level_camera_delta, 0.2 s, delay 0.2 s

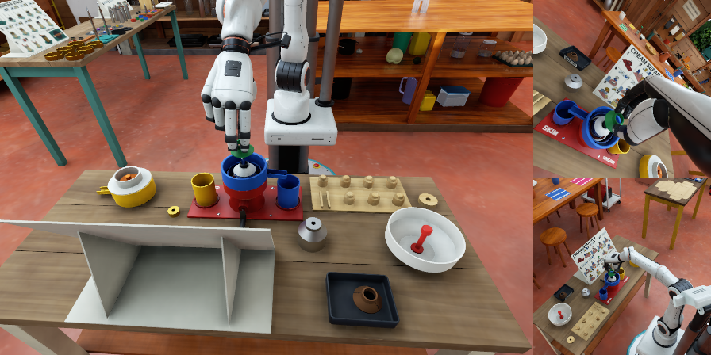R -72 375 585, -8 100 -4, -6 -4 -100, 23, tips 21 44 176, 34 89 178, 8 88 177, -14 60 80, -31 59 73. Camera 1328, -1 65 76, 100 2 0

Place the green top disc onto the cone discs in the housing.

R501534500498500502485t501507498i499495498m500499500r500500499l501500500
